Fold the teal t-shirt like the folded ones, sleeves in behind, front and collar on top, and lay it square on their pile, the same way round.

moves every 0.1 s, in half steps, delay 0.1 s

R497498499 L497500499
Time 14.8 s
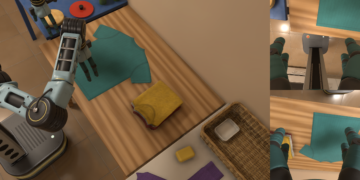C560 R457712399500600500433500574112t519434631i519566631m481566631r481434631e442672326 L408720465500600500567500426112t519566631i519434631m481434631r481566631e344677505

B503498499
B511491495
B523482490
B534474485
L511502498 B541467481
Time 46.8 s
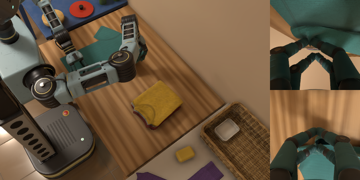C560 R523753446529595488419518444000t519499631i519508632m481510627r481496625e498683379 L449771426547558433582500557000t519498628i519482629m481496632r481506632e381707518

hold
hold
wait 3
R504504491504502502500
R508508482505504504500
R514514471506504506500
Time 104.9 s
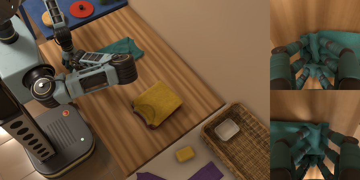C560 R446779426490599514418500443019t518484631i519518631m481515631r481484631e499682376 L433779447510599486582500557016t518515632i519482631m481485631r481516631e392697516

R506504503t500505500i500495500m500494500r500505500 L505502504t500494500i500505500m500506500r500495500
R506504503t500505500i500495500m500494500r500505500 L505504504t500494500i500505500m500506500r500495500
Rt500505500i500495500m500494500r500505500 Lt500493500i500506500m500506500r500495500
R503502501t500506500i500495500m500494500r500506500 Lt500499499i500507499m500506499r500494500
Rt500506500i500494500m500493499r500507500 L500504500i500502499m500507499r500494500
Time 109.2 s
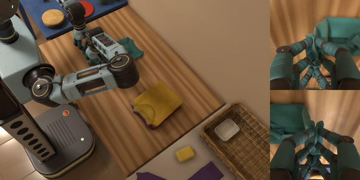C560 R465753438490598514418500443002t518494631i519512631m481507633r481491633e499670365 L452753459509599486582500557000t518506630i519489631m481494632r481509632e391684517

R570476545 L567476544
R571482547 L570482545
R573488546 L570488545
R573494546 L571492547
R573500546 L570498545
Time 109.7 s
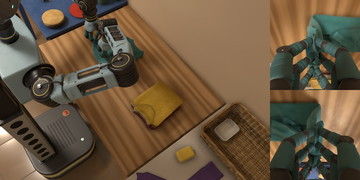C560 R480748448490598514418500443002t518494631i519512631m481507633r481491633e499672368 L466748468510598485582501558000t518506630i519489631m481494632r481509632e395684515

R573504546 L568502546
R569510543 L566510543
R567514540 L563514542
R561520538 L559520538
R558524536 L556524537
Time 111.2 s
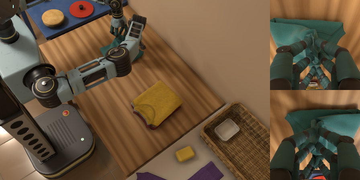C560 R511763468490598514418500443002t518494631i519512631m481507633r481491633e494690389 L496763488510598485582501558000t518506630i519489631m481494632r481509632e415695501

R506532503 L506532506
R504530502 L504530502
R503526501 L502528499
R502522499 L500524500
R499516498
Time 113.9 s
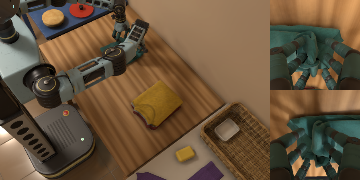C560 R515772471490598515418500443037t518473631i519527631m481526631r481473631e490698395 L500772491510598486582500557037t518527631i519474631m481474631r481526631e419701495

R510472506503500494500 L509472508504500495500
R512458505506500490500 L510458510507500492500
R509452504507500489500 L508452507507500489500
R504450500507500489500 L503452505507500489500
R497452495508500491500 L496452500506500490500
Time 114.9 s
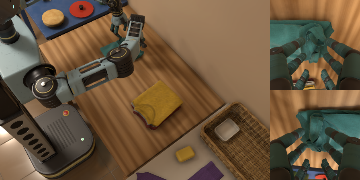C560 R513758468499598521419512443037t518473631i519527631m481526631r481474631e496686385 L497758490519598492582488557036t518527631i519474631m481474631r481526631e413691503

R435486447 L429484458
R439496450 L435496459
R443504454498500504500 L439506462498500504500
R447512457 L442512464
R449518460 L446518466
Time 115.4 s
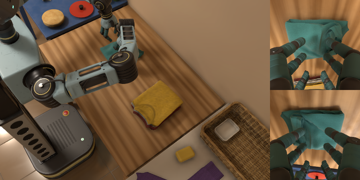C560 R501756458499598521419511443037t518473631i519527631m481526631r481474631e499678375 L484756482519598492582489557036t518527631i519474631m481474631r481526631e403687511

R453522462 L450522469
R455526466499500503500 L454526469
R461528469 L459528473498500504500
R465526476499500503500 L465526476
R477518483 L477518483
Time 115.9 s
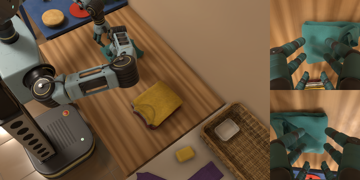C560 R493761451498598520418510443037t518473631i519527631m481526631r481474631e500678370 L475761476518598491582490557036t518527631i519474631m481474631r481526631e399688513

L486510492
hold
hold
hold
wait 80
R496512500t500504500i500496500m500496500r500504500 L498510497t500496500i500504500m500504500r500496500
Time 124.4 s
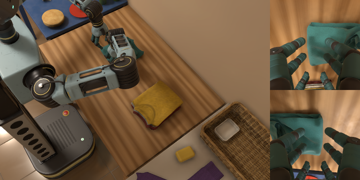C560 R490763450497598520418509443037t518473631i519527631m481526631r481474631e500678369 L473763475517598491582491557036t518527631i519474631m481474631r481526631e398689514

R493524500497500499500t500507498i500489497m500490498r500511497 L497524495t500494499i500510498m500510498r500490498
R491538501t500504500i500496500m500497500r500503500 L497538495503500501500t500496500i500503500m500504500r500496500
R490546503496500498500t500508498i500487496m500488496r500513496 L499546494t500491498i500513496m500514496r500487496
R489550504496500498500t500498501i500501501m500501501r500499501 L498550492503500501500t500501501i500499501m500499501r500501501
R489552504t500498501i500504501m500503501r500496501 L497550490503500501500t500502501i500497501m500496501r500503501
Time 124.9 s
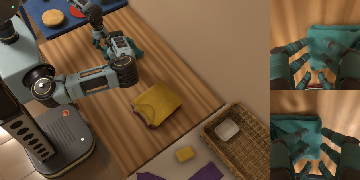C560 R489769450497598518418508443018t518482630i519516629m481517629r481484629e500680372 L473769474516598492582491557018t518518630i519484629m481484629r481516629e399691513

R489548504496500498500e493518532 L496548493503500501500r500506502
R490540503m500503501 L497540495503500501500e517510490
R492526502 L497526495e511506491
hold
hold
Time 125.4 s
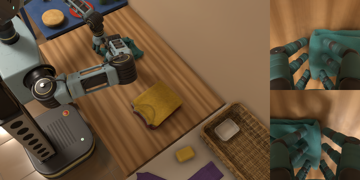C560 R488777451499599516418508443027t518478631i519522631m481522631r481478631e499684377 L473777473515599493582491557027t518522631i519479631m481478631r481521631e402695511

hold
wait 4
R497500499t500499500 L500500500
R497502499 L500502500
hold
R499502498 Lt501501500
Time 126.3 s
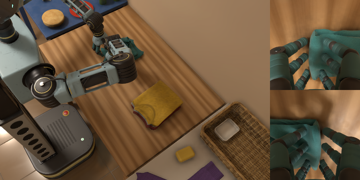C560 R487778451499599516418508443028t518477631i519522631m481522631r481478631e499684378 L473778473516599493582491557027t518522631i519479631m481478631r481522631e402695511

R499502498 L499502498
Rt501500500
R500502500
Rt500501500
R498502501 L497502499
R497504499 Lt499500500
L499502498
L499502498
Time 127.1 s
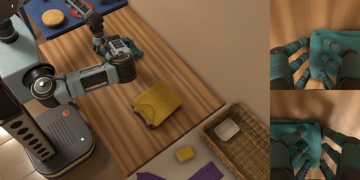C560 R488778452499599516418508443027t519478631i519522631m481522631r481478631e499684378 L473778473516599493582491557027t519522631i519479631m481478631r481522631e402695511

Rt500500501
hold
hold
Rt500499500
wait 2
Rt500505500i500495500m500495500r500504500 Lt500495500i500504500m500504500r500496500
L499502498
Rt500505500m500495500 Lt500495500i500504500m500504500r500496500
R499504498t500505500i500495500m500495500r500504500 Lt500495500i500504500m500504500r500496500
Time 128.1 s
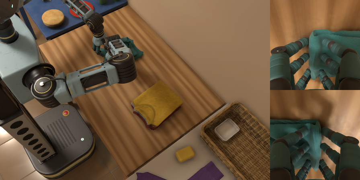C560 R488778452499599516418509443021t519481631i519518631m481518631r481481631e499684378 L473778473516599493582491557021t518519631i519482631m481481631r481519631e402695511

Rt500506500m500495500r500504500 Lt500495500i500504500m500504500r500496500
Rt500503500i500495500m500495500 L499504498t500495500i500504500m500504500r500496500
Rt500500499i500495500m500495500r500504500 Lt500494500i500504500m500504500r500496500
Ri500495500m500495500r500504500 Li500504500m500504500r500496500
Ri500495500m500495500r500504501 Lt500500499i500505500m500505500r500495500
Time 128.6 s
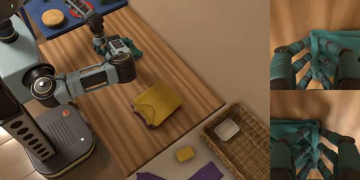C560 R488778452499599516419509443014t519483631i519513631m481512631r481485631e499684378 L473778473516599494582490557012t518514632i519486631m481486631r481514631e402695511

R497502499i500494500m500495500r500505500 L496504498i500505500m500505500r500495500
Rt500500501i500494500m500494500r500506500 Li500506500m500505500r500495500
R499504498i500494499m500494499r500507499 L497502499i500506500m500505500r500494500
Ri500493499m500493499r500508499 Lt500501500i500507499m500506499r500493499
Ri500493499m500496499r500504499 L499504498i500507499m500507499r500492499
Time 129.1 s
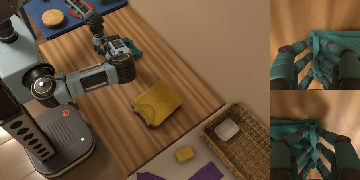C560 R487778452499599516418509443011t519481632i519509632m481509632r481487633e499684378 L473778473516599494582491557009t518516631i519490632m481490632r481512633e402695511

R499504498t500500499i500492499 Li500508499m500508499r500497498
Rt500507498i500490495m500488495r500513495 Lm500503498
Rt500518493i500476485m500473485r500529485 Lt500495498i500510495m500512494r500486494
Rt500527487i500465472m500462472r500540472 Lt500484494i500525485m500526485r500470485
Rt500528485i500463469m500459467r500543468 Lt500475488i500536472m500538473r500459472
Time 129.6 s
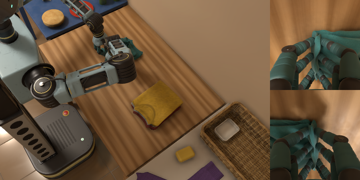C560 R488778452499599516418509443004t518483631i519504631m481507632r481488633e499684378 L473778473516599493582491557005t518517630i519495632m481491632r481512632e402695511

Ri500464470 Lt501474486i500537469m500541468r500456467
Lr500457467
R499504498
hold
hold
hold
hold
R499506498
hold
R499504498
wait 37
R500496500 L503494501
R504484502 L505482504
R507474505 L508472507
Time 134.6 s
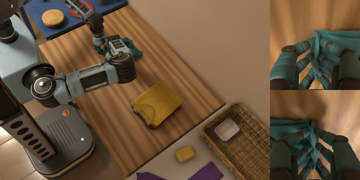C560 R488778452499599516418508443003t518484630i519503631m481507632r481489632e499684378 L473778473516599493582491557002t518514630i519496631m481492632r481511632e402695511

R511464507 L511462507
R511460507 L511458507501500502500
R511456507 L511454507
R511454507 L512450509
R511450507 L514446508
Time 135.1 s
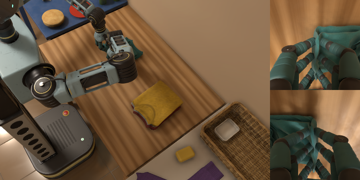C560 R490771453499599516418508443003t518484630i519503631m481507632r481489632e499682377 L475770475515599493582491557002t518514630i519497631m481492632r481510632e402692511

R511448507 L514444508
R511446507500502500500 L513442506
R512442509 L513438506
R511440507 L513436506
R513436506 L514432508
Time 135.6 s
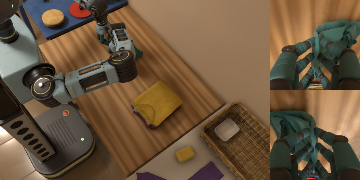C560 R493760455499599516418508443003t518484630i519503631m481507632r481489632e499678375 L478759477515599494582491557002t518514630i519497631m481492632r481510632e402688511

R513434506 L514432508
R513434506 L514428508
R511432507 L513428506
R511430507 L512424505
R510428506 L510424501
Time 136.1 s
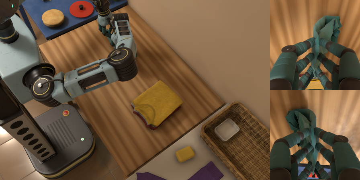C560 R496747457499599516418508444003t518484630i519503631m481507632r481489632e498673374 L481745479515599494582491557002t518514630i519497631m481492632r481510632e402683511

R508428502 L506422499500498500500
R506428499 L500424493
R500426493500496500500 L495420487500496500500
R496422489 L488418479500494500500
R491420480500494500500 L481416472500492500500
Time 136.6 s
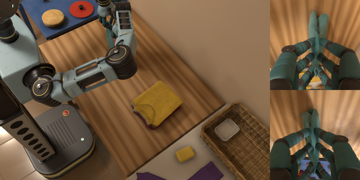C560 R497732457499599516418508443003t518484630i519503631m481507632r481489632e497668372 L482729478515599494581491558002t518514630i519497631m481492632r481510632e403677509

R486420476499492498500 L475420464
R480424470 L470430460501494502500
R478430466500492500500e488470472 L468442456501494502500
R475442464500492500500 L467456454501492502500e496470489
R474454459498492501500 L467466450498490501500
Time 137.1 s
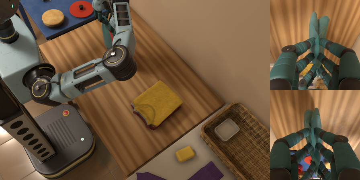C560 R494717452499599516421509439003t518484630i519503631m481507632r481489632e496662367 L477715470515599495578491562001t518514630i519497631m481492632r481510632e402670508

R471464454498490501500 L465472444498490501500
R471472450497490502500 L464478438497488502500
R469478442498488504500 L461482432498490504500
R468480437498488504500 L459484429498490504500
R465484432498488504500 L459486429498490504500
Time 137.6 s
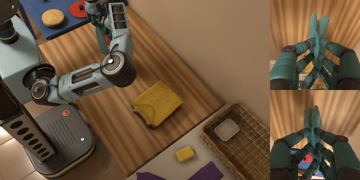C560 R489711442497599515425508434003t519485630i519503631m481507632r481489632e495659359 L471710459515599495574492567001t518514630i519497631m481492632r481510632e401665506

R464486430497488502500 L459488429497488502500
R464490430497488502500 L460492431497488502500
R466492434497490502500 L463496431498490504500
R468496437497490502500 L465498435498490504500
R470498441498490504500 L468498437498490504500
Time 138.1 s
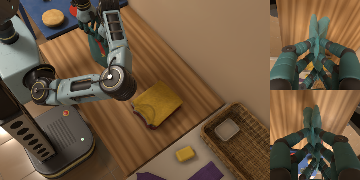C560 R482708429494599514430506429003t519485630i519503631m481507632r481489632e495660346 L463708445513599495568495573001t518514630i519497631m481492632r481510632e403661503

R472498444498488504500 L469500442497490502500
R473498446495488503500 L470500444497490502500
R474498448495488503500 L471500445497492502500
R475500449495490503500 L472498447497492502500
R478500450497490502500 L474498450497492502500
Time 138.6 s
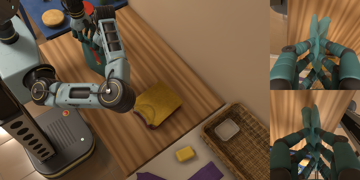C560 R477708417492599512436503424002t519485630i519503631m481507632r481489632e494662337 L458708433512599494564497577001t518514630i519497631m481492632r481510632e406658498

R480500454497492502500 L475500452497492502500
R480498458497492502500 L478500455497492502500
R481498460497492502500e490508471 L479500456497492502500
R482498464497492502500e488506472 L480498461e508484477
R484500468497492502500 L481500467498494501500
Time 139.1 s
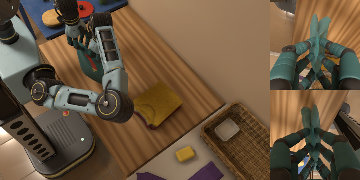C560 R474708408490599509440501420002t519485630i519503631m481507632r481489632e492665330 L454708423511599493559499580001t518514629i519497631m481492632r481510632e409656494

R487500477 L487500477498496501500
L491500489
hold
hold
hold
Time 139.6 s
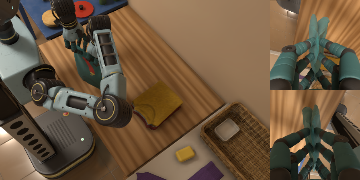C560 R473708405489599508442500418002t519485630i519503631m481507632r481489632e491666326 L452708419511599492558500582001t518514629i519497631m481492632r481511632e410654491

hold
R496498500
hold
hold
R497498502
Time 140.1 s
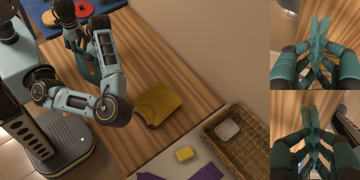C560 R472708405489599508442500418002t519485630i519503631m481507632r481489632e491666326 L452708419511599492558500582001t518514629i519497631m481492632r481511632e410654491

hold
hold
hold
hold
hold
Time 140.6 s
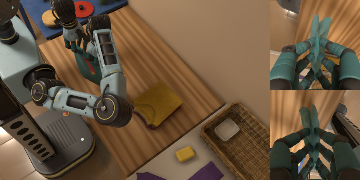C560 R472708405489599508442500418002t519485630i519503631m481507632r481489632e491666326 L452708419511599492558500582001t518514629i519497631m481492632r481511632e410654491

hold
hold
hold
hold
hold
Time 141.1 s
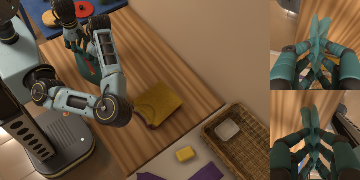C560 R472708405489599508442500418002t519485630i519503631m481507632r481489632e491666326 L452708419511599492558500582001t518514629i519497631m481492632r481511632e410654491

hold
hold
hold
hold
R491500492497500502500 L491500492497500502500
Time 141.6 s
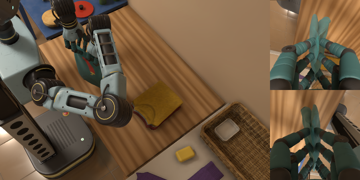C560 R472708405489599508442500418002t519485630i519503631m481507632r481489632e491666326 L452708419511599492558500582001t518514629i519497631m481492632r481511632e410654491

R485504481494500506500 L485504481491500505500
R478506469489502509500 L477506472487502510500
R473510460485502511500 L475510464484502512500
R470510455482502513500 L470510460482502513500
R468512452480502514500t500525487 L467512454480502514500
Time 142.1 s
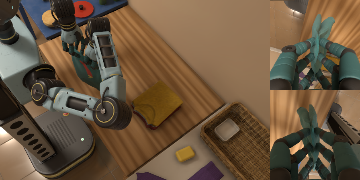C560 R469710400484599502441492419002t519485630i519504631m481507632r481489632e491667325 L449710415506599485558508581001t518514629i519497631m481492632r481510632e411655491

R467512450479502516500 L466512453480504514500
R466512448479502516500 L466514453478504515500
R467512450478502515500 L469512453478504515500
R469512453480502514500 L471512457480502514500
R473510460482502513500 L471510461482502513500
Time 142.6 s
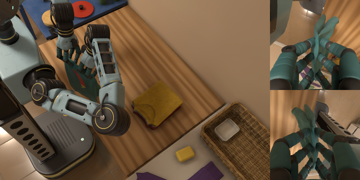C560 R463712389474596489442475423002t519485629i519504631m481507632r481490632e490670321 L443712405496596472559525577001t518514629i519496631m481492632r481510632e415660491

R477508467485502511500 L475508468485502511500
R483504478 L482506480
R489502488 L490502490
hold
R496500500498500501500 L496500500498500501500
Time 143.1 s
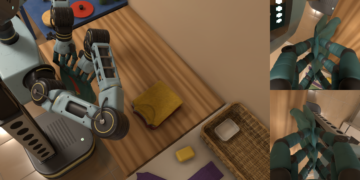C560 R459714384469593483442467425002t519485629i519504631m481508633r481490632e489673319 L439714400490593465558534574001t518514629i519496631m481492632r481510632e417663490

hold
hold
L497498499 B502497499
L497498499 B506490495
B513480489
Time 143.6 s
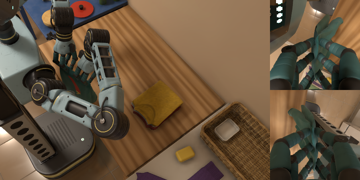C560 R460714383468593482442466426002t519485629i519504631m481508633r481490632e490673319 L439714399490593465558534574001t518514629i519496631m481492632r481510632e417663490

B520469483
B526459478
B530452474
B533447471
B534445470
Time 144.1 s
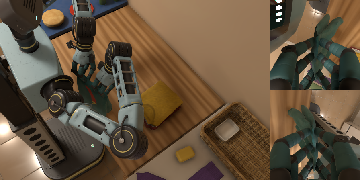C560 R481714368467593484437466430002t519485629i519504631m481508633r481490632e503673304 L462714386487593465563534569001t518514629i519496631m481492632r481510632e442663479

B534445471
B532448472
B529453475
B524461479
B519471484
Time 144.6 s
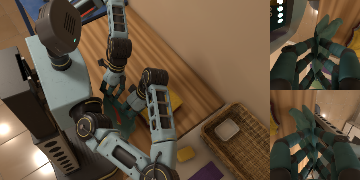C560 R507714345465593488430466437002t519485629i519504631m481508633r481490632e523673279 L490714364484593467570534563001t518514629i519496631m481492632r481510632e481663459

B512481489
hold
hold
hold
hold
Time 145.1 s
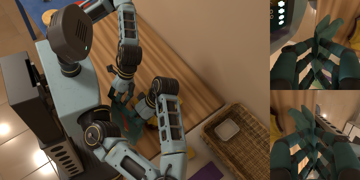C560 R512714339465593489429466439002t519485629i519504631m481508633r481490632e529672270 L495714359483593467572534561001t518514629i519496631m481492632r481510632e492663452

R503500498500502500500
R502500496
hold
hold
hold
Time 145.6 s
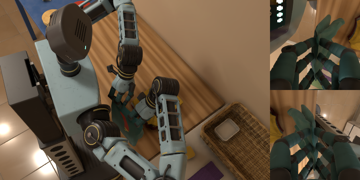C560 R512714339465593489428466439002t519485629i519504631m481508633r481490632e528673270 L496714359483593467571534561001t518514629i519496631m481492632r481510632e492663452

hold
hold
hold
hold
hold
